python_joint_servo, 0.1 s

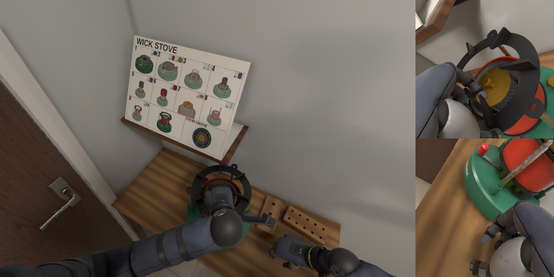R joints 11 56 -60 104 57 -28 -26, 334 -192 112, 0 0 -100, 45 89 0, 13, tips 15 27 125, 15 67 126, 6 43 74, -10 40 66, -21 40 59. L joints 16 12 -61 114 -22 -98 68, 414 16 255, 10 3 -99, -97 -20 -10, 28, tips 15 -17 124, 16 -75 125, 6 -45 63, -11 -42 56, -22 -42 51. Torso joints 927. Base. Camera 130 14 869, 68 12 -72, 18 -98 0
right.servo_j([0.184, 0.975, -1.049, 1.824, 0.993, -0.484, -0.461])
right.gripper.move(0.013)
right.move_thumb(0.015, 0.027, 0.125)
right.move_index(0.015, 0.067, 0.126)
right.move_middle(0.006, 0.043, 0.074)
right.move_ring(-0.010, 0.040, 0.066)
right.move_little(-0.021, 0.040, 0.059)
left.servo_j([0.280, 0.204, -1.066, 1.995, -0.378, -1.718, 1.178])
left.gripper.move(0.028)
left.move_thumb(0.015, -0.017, 0.124)
left.move_index(0.016, -0.075, 0.125)
left.move_middle(0.006, -0.045, 0.063)
left.move_ring(-0.011, -0.042, 0.056)
left.move_little(-0.022, -0.042, 0.051)
torso.move(0.927)
base.move(0.000, 0.000, 0.000)

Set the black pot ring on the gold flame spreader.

right.servo_j([0.183, 0.975, -1.048, 1.825, 0.991, -0.483, -0.460])
right.move_middle(0.006, 0.044, 0.073)
right.move_little(-0.022, 0.040, 0.058)
left.servo_j([0.276, 0.204, -1.074, 1.993, -0.398, -1.721, 1.187])
left.gripper.move(0.013)
left.move_thumb(0.017, -0.038, 0.120)
left.move_index(0.017, -0.056, 0.121)
left.move_ring(-0.011, -0.043, 0.056)
left.move_little(-0.022, -0.041, 0.051)
